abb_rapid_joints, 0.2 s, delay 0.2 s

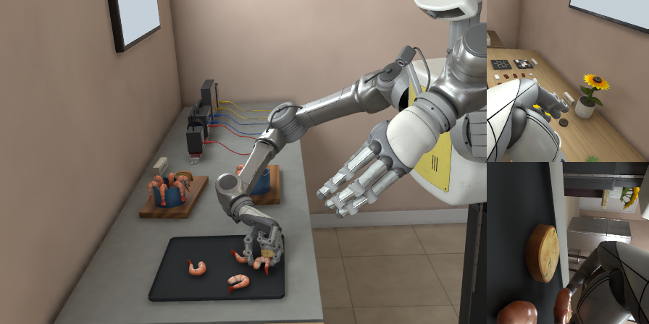R joints 50 51 -79 86 -35 58 6, 518 -56 34, 25 79 -56, -94 33 3, 24, tips 14 21 134, 16 76 135, 7 47 73, -11 45 65. L joints 89 128 -65 133 -100 59 -64, 461 415 446, 65 -39 -65, -49 -87 3, 104, tips 9 10 133, 25 -112 135, 6 -113 135, -11 -113 131. Torso joints 713. Camera 675 1113 756, -10 -93 -36, -99 13 -7
T_ROB_R: MoveAbsJ [50.5,50.6,-78.9,85.8,-34.6,57.6,6.5], vmax, fine, tool0;
T_ROB_R: g_MoveTo 24.3;
T_ROB_R: Set_thumb [13.8,21.1,133.8];
T_ROB_R: Set_index [15.9,75.8,135.1];
T_ROB_R: Set_middle [7.2,47.5,73.1];
T_ROB_R: Set_ring [-10.9,44.7,64.9];
T_ROB_L: MoveAbsJ [89.3,128.1,-65.2,133.3,-99.9,58.8,-63.5], vmax, fine, tool0;
T_ROB_L: g_MoveTo 103.7;
T_ROB_L: Set_thumb [8.8,9.9,133.1];
T_ROB_L: Set_index [24.9,-112.5,134.8];
T_ROB_L: Set_middle [6.5,-112.5,135.3];
T_ROB_L: Set_ring [-11.4,-113.2,131.3];
Set_torso [712.9];

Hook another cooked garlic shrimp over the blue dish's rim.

T_ROB_R: MoveAbsJ [56.5,54.9,-79.3,89.1,-35.0,63.6,12.0], vmax, fine, tool0;
T_ROB_R: g_MoveTo 9.5;
T_ROB_R: Set_thumb [12.8,26.1,133.8];
T_ROB_R: Set_index [16.4,71.9,134.4];
T_ROB_R: Set_middle [7.1,47.5,73.5];
T_ROB_R: Set_ring [-10.8,44.7,64.8];
T_ROB_L: MoveAbsJ [89.3,128.1,-65.1,133.2,-99.9,58.8,-63.5], vmax, fine, tool0;
